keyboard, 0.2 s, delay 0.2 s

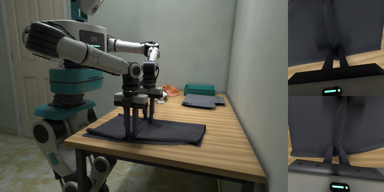R -46 323 726, 1 100 0, 92 -1 -40, 20. L 26 324 897, 0 100 0, -92 0 40, 20. Base. Camera 1120, 0 22 98, 100 -2 0

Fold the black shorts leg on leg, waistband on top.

R> r1 x8 L> r1 x7
